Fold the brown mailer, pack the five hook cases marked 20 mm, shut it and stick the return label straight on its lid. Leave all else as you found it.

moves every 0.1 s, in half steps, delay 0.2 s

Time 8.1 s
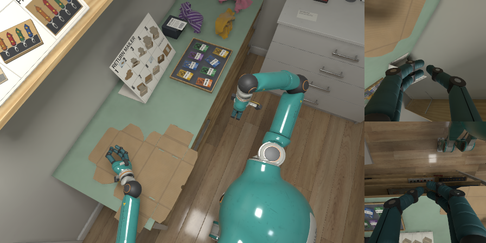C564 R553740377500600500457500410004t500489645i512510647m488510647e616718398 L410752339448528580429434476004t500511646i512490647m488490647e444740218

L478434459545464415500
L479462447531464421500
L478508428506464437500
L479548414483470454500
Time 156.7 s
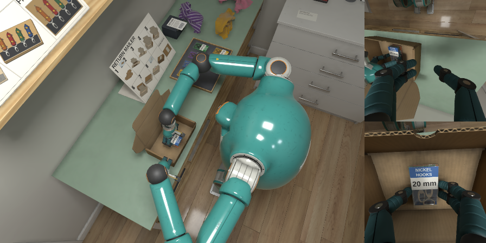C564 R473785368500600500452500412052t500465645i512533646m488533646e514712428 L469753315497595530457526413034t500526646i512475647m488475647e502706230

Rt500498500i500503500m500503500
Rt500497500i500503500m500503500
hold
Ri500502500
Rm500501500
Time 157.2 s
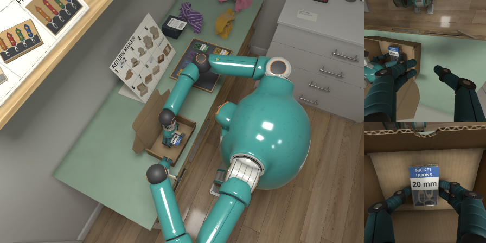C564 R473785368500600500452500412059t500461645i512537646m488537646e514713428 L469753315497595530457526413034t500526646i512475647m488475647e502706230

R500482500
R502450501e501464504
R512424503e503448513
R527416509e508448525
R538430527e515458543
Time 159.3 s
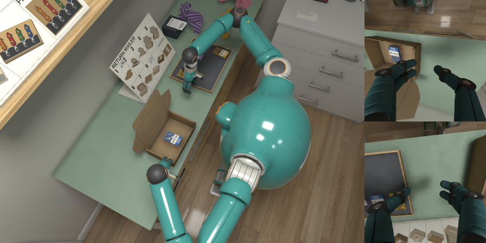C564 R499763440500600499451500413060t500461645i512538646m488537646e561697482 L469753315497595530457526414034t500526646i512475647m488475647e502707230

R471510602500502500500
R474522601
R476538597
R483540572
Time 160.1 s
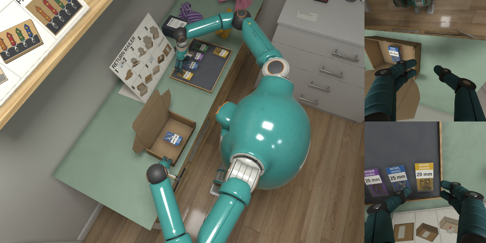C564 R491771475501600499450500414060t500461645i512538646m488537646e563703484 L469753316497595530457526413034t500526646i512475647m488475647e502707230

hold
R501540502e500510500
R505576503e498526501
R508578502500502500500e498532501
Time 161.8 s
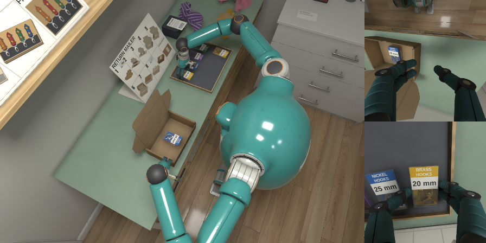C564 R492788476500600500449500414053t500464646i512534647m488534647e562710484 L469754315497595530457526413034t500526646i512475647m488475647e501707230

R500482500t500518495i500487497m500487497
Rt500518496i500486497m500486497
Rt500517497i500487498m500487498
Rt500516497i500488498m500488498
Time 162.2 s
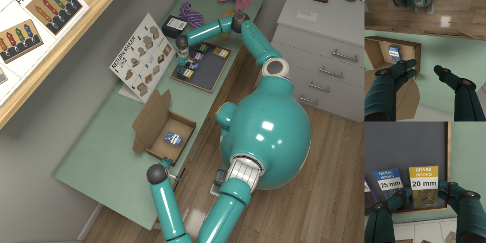C564 R492784476500600500449500414051t500465645i512533646m488533646e563708484 L469753315497595530457526414034t500526646i512475647m488475647e502707230

R501494496t500515497
R499460479t500514497i500489498m500489498
R498424460500498500500
R500416446
R502430438e492462492
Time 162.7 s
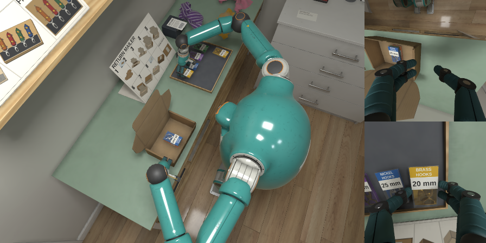C564 R492778473500600500449500414051t500465645i512533647m488533646e563704484 L469753316497595530457526413034t500526646i512475647m488475647e502707230

R504456429e488472491
R511476420500498500500e486484492
R521490412e485492494
R529488406
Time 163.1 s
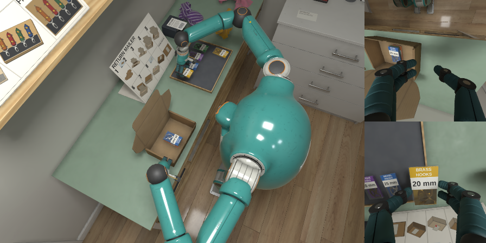C564 R492765461499600500449500414051t500465645i512533647m488533646e562698483 L469753316497595530457526414034t500526646i512475647m488475647e502706230

R534490403500498500500
R536492402
R535494400499498498500
R533496399
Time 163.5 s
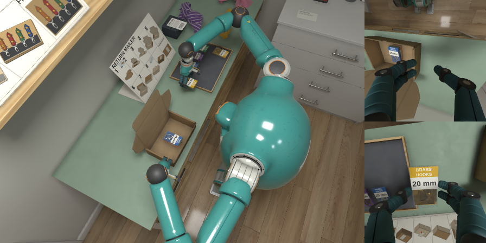C564 R498763438499600501451500413051t500465645i512533647m488533646e557697480 L469753315497595530457526413034t500526646i512475647m488475647e502707230

R526498401e448492468
R518498401500498500500
R498498404
R478500411
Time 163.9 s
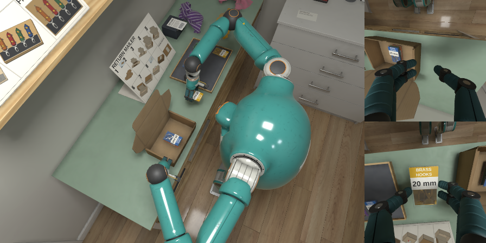C564 R504762415500600501452501413051t500465645i512533647m488533646e546695473 L469753316497595530457526413034t500526646i512475647m488475647e501707230

R453502417
R436504421
R432506420
R437508417e443506417
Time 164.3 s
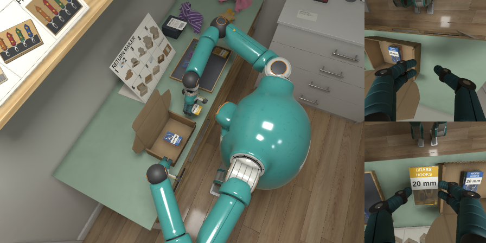C564 R497762396500600501452501412051t500465645i512533647m488533646e530697459 L469753316497595530457526413034t500526646i512475647m488475647e501707230

R440510414e449506412
R444516415e455512412
R452526430e467520423
R457534450e476524440
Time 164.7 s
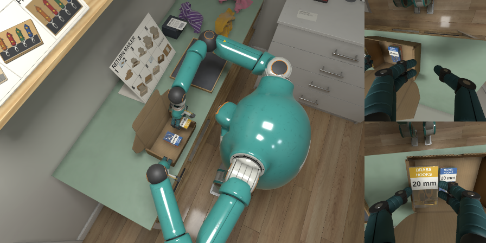C564 R485764380501600500452501412051t500465645i512533647m488533646e520698444 L469753316497595530457526413034t500526646i512475647m488475647e502707230

R466558472e486536459
R476574490e492546477
R486550498e498530491
hold
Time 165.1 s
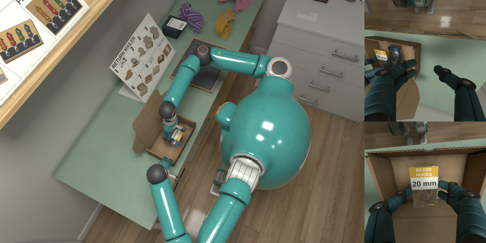C564 R475774368501600501452501412051t500465645i512533647m488533646e514707429 L469753315497595530457526413034t500526646i512475647m488475647e502707230

hold
hold
R500508500
R500516500
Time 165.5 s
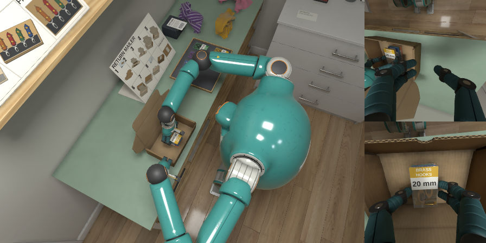C564 R473778368500600500452500412051t500465645i512533647m488533646e514708429 L469753315497595530457526414034t500526646i512475647m488475647e502707230

R500518500
R500516500
R500510500
Rt500510499i500492499m500492499
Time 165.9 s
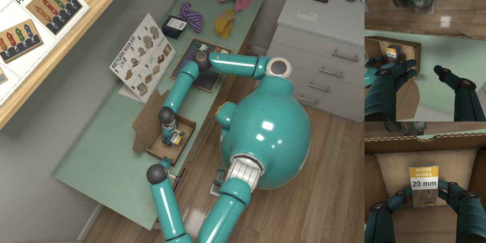C564 R473782368500600500452500412051t500465645i512533647m488533646e514710428 L469753316497595530457526413034t500526646i512475647m488475647e502707230

Rt500503500i500497500m500497500
Rt500499500i500501500m500501500
Rt500498500i500502500m500502500
Rt500497500i500504500m500504500
hold
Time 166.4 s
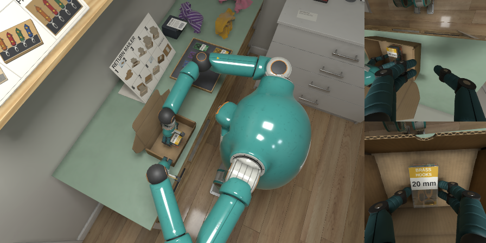C564 R473782368500600500452500412053t500463646i512533647m488533646e514710429 L469753315497595530457526413034t500526646i512475647m488475647e502707230

Ri500503500m500503500
hold
R500494500
R502468501
R508438502
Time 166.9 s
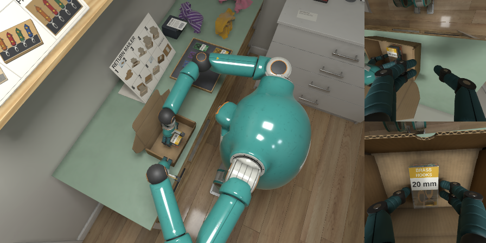C564 R473783368500600500452500412060t500461646i512537647m488537646e514710428 L469753315497595530457526414034t500526646i512475647m488475647e502707230

R522426510
R538432520e513454538
R547448548e523460562
R551466573e536474582
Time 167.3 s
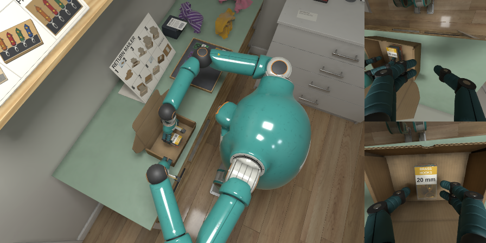C564 R477770370500600500452500412060t500461646i512538647m488538646e516702434 L469753315497595530457526414034t500526646i512475647m488475647e502707230

R555482589e546484591
R557490591
R564496587
R569498582
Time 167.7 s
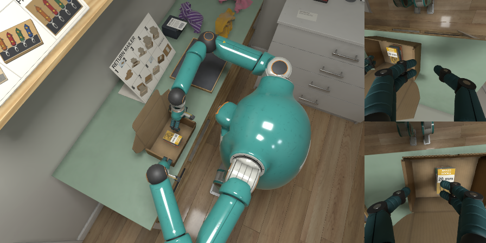C564 R487763383499600500452500412060t500461646i512538647m488538646e523698448 L469753316497595530457526414034t500526646i512475647m488475647e502707230

R563500583
R550502586
R528502590e574492559
R510500594501498498500
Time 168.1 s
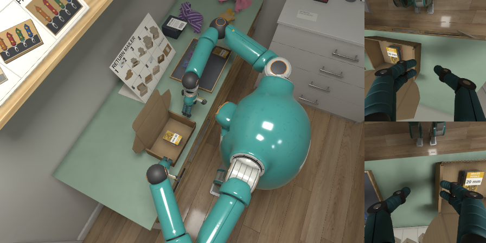C564 R501763402499600500452500412060t500461646i512538647m488538646e537697466 L469753315497595530457526414034t500526646i512475647m488475647e502707230

R503500598
R502502602
R503502606500498500500
R503502608
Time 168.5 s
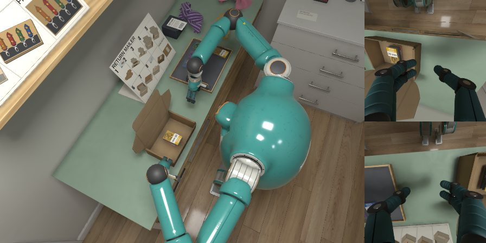C564 R506763425500600500453500412060t500461646i512538647m488538646e558696480 L469753315497595530457526414034t500526646i512475647m488475647e502707230

R503502606500498500500
R501502606e556492517
R501502608502498501500
R503504608
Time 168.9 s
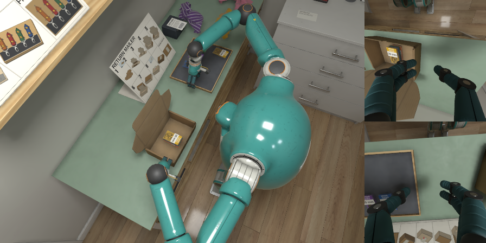C564 R507763449500600499454499411060t500461646i512538647m488538646e572696486 L469753316497595530457526414034t500526646i512475647m488475647e502707230

R503504608500498500500
R503504608500498500500
R503506606502498501500
R502506604502498501500
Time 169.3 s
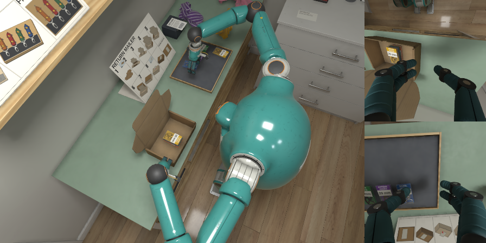C564 R508764473500600499455499410060t500461646i512538647m488538646e580696488 L469753315497595530457526414034t500526646i512475647m488475647e502707230

R502512604e504504501
R502520602
R503530600
R502534594
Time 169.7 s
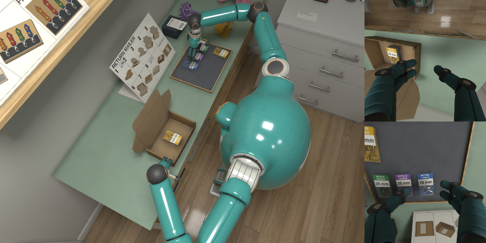C564 R509766496500600500456500410060t500461646i512538647m488538646e581698488 L469753315497595530457526414034t500526646i512475647m488475647e502707230

R501522558
hold
hold
hold
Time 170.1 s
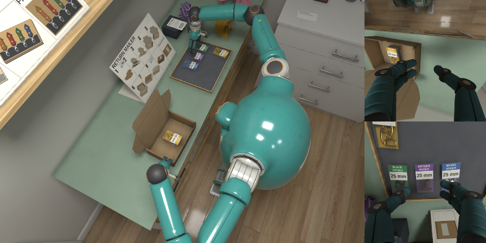C564 R510771512500600500456500410060t500461646i512538647m488538646e579702488 L469753316497595530457526413034t500526646i512475647m488475647e502707230

R500500500
hold
R500522500
R498560499
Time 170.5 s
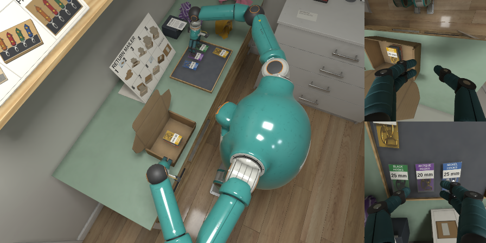C564 R510771511500600500456500410060t500461646i512538647m488538646e579702488 L469753316497595530457526413034t500526646i512475647m488475647e502707230

R498580499
R501568498e490524499
R501546498
R500530500
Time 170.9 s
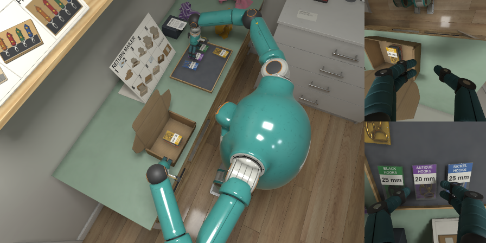C564 R509783511501600500457500410060t500461646i512538647m488538646e577707488 L469753316497595530457526413034t500526646i512475647m488475647e502707230

R502520501
hold
Rt500505500i500495500m500495500
hold
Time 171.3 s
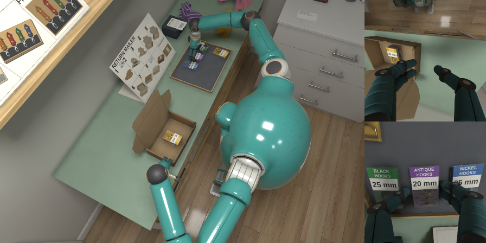C564 R509788511500600500457500410060t500461646i512538646m488538646e576709488 L470753315497595530457526414034t500526646i512475647m488475647e502707230

hold
Rt500505500i500495500m500495500
R500502500t500505500i500495500
R500492500t500505500
R500480500t500504499i500497500
R500470500t500512497i500492498m500491498
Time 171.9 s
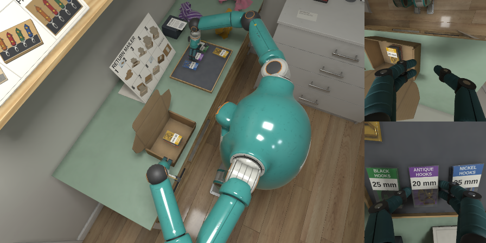C564 R509788511500600500457501410053t500464646i512534647m488534646e576709488 L469754315497595530457526413034t500526646i512475647m488475647e501707230

R500476500t500519495i500486497m500486497
R500488500t500517496
R500498500t500517496
hold
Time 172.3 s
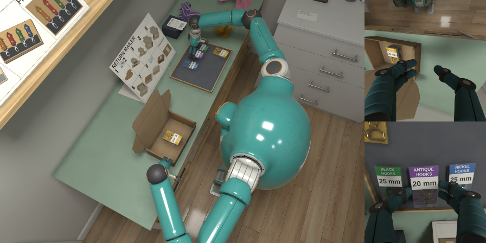C564 R509783511500600501457501410051t500466645i512533646m488533646e577707488 L469753315497595530457526414034t500526646i512475647m488475647e502707230

Rt500516497m500487498
R498480485i500487498
R492446459t500515497
R488422437i500488498m500488498
R490424427
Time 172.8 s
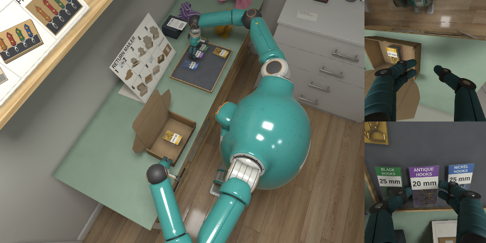C564 R509782510500600500457500410051t500465645i512533646m488533646e578706488 L469753316497595530457526413034t500526646i512475647m488475647e502707230

R492442421t500514497i500489498m500489498e503466497
R493466417498502499500
R497482410
R498490404498502499500
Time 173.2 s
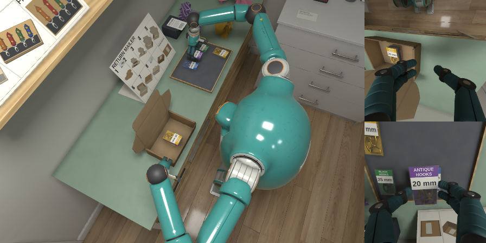C564 R506766492500600501456501410051t500465645i512533646m488533646e580697488 L469753315497595530457526414034t500526646i512475647m488475647e502707230

R500492399
R501492395501502498500
R501492393e469492492
R499494392e463492490
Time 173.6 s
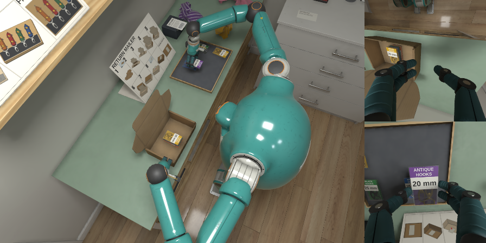C564 R506764471500600500455500411051t500465645i512533646m488533646e577696487 L469753316497595530457526413034t500526646i512475647m488475647e502707230

R501496393498502499500e456496488
R502498391e450500485
R502496391e444500479
R499494392
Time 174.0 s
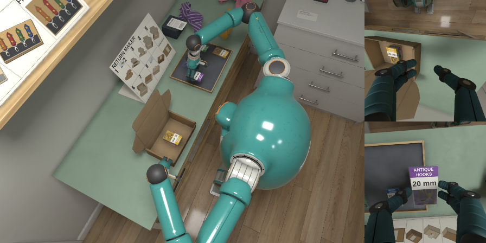C564 R506763450500600501454501411051t500465645i512533646m488533646e570695485 L469753315497595530457526413034t500526646i512475647m488475647e502707230

R499500392498502499500
R499498394
R498498396500502500500
R495500401
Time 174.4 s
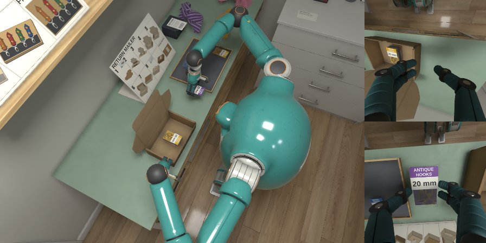C564 R505762423500600500453500412051t500465645i512533646m488533646e552696477 L469753315497595530457526413034t500526646i512475647m488475647e502706230

R479500406e425498441
R457502412e425500433
R439504418e429506425
R431504418e434508421
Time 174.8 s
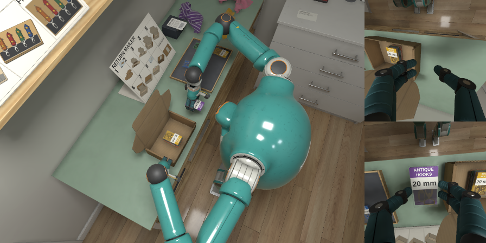C564 R502762402500600501452501412051t500465645i512533646m488533646e535696464 L469753315497595530457526413034t500526646i512475647m488475647e502706230

R431506416e439510416
R439510411e445512411
R444516413e453514411
R446524422e462518416
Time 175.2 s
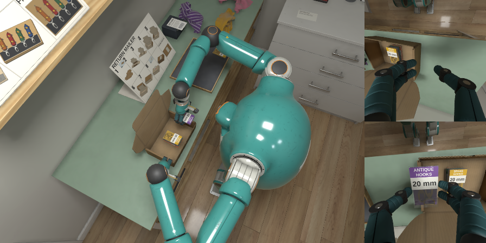C564 R487763384501600500452501412051t500465645i512533646m488533646e521698445 L469753316497595530457526413034t500526646i512475647m488475647e502706230

R453540444
R460560471
R473558491
R490528499
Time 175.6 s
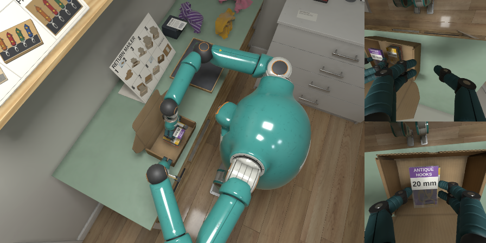C564 R477768370501600501452501412051t500465645i512533646m488533646e515702432 L469753315497595530457526413034t500526646i512475647m488475647e502706230

hold
R500500500
hold
R500504500
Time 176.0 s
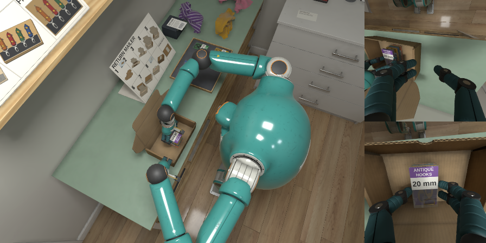C564 R473776368500600500452500412051t500465645i512533646m488533646e514707429 L469753316497595530457526413034t500526646i512475647m488475647e502707230

R500510500
R500516500
R500518500
R500514500
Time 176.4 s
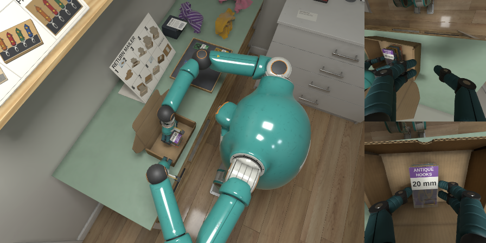C564 R473777368500600500452500412051t500465645i512533646m488533646e514707429 L469753315497595530457526413034t500526646i512475647m488475647e502707230

R500508500
Rt500507499i500494499m500494499
Rt500501500i500500501m500500501
Rt500499500i500502500m500502500
Rt500498500i500503500m500503500
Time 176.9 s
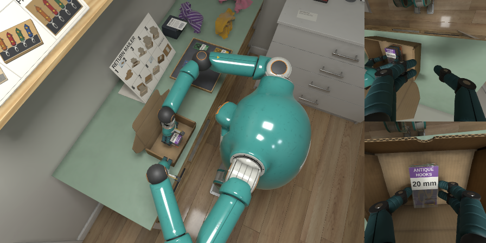C564 R473780368500600500452500412052t500464645i512533647m488533646e514709429 L469753315497595530457526414034t500526646i512475647m488475647e502707230

Rt500497500i500503500m500503500
Rm500502500
Ri500502500m500502500
hold
R500486500
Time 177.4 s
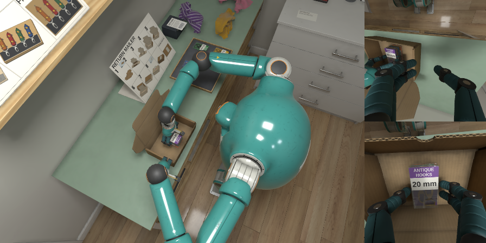C564 R473780368500600500452500412059t500461645i512537647m488537647e514709429 L469753315497595530457526413034t500526646i512475647m488475647e502707230

R502464501
R512446503
R527438507e507458520
R540442513t500502500i500498500m500499500e511456530
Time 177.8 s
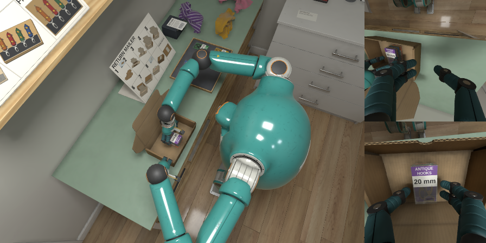C564 R474775369500600500452500412060t500461645i512538647m488538647e514707429 L469753315497595530457526414034t500526646i512475647m488475647e502707230

R548450515t500508499i500494499m500494499
R552462516t500505500i500495500m500495500
R555472521t500505500i500495500m500495500
R545486518t500504500i500495500m500496500
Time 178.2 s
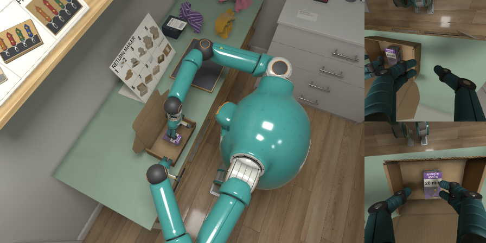C564 R483763371499600500452500412052t500465645i512535646m488535646e517699435 L469753315497595530457526414034t500526646i512475647m488475647e502707230

R523494508t500504500i500495500m500496500
Rt500504500
R498500499t500511498i500492499m500492499
Rt500502500i500498500m500499500
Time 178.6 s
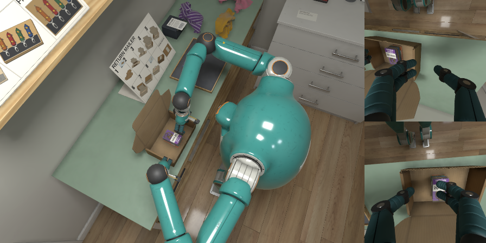C564 R491760373500600500452500412042t500470645i512529646m488530646e519696441 L469753316497595530457526413034t500526646i512475647m488475647e502707230

Rt500498500i500501500
Rm500502501
Rt500497501 B495504500
B486511500
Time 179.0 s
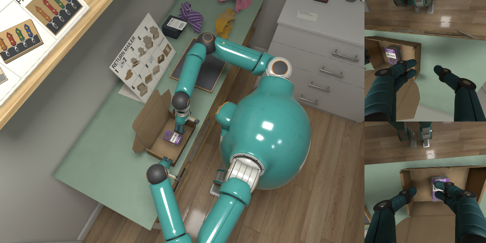C564 R490760373500600500452500412037t500473645i512527646m488528646e519696441 L469753316497595530457526413034t500526646i512475647m488475647e502707230

B476518500
B468524500
B462529500
B459532500
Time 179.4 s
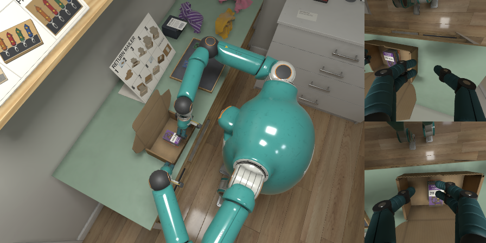C564 R494760366500600500452500412040t500471646i512528646m488528647e522696435 L473753308497595530457526413034t500526646i512475647m488475647e505707224

B458533500
B460531500
B463528500
B469523500
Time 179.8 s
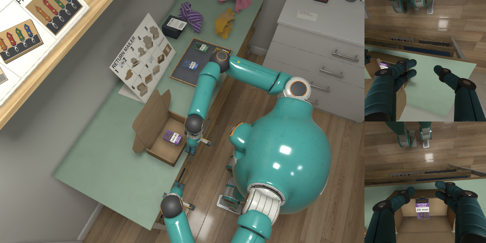C564 R506760342500600500452500412040t500471646i512528646m488528647e535696410 L485753284497595530457526414034t500526646i512475647m488475647e517707199

B477518500
B487511500
hold
hold
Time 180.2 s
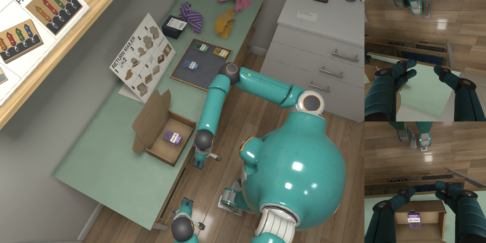C564 R512760330500600500452500412040t500471646i512528646m488528647e541696398 L491753272497595531457526414034t500526646i512475647m488475647e523707187

hold
hold
hold
hold
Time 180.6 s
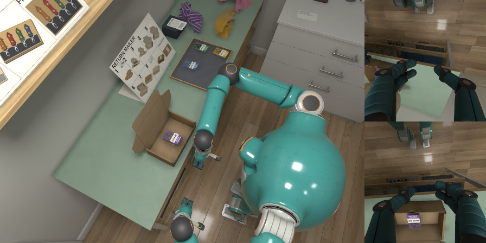C564 R512760331500600500452500412040t500471646i512528646m488528647e541696399 L491753273497595530457526413034t500526646i512475647m488475647e523707188

hold
hold
hold
hold
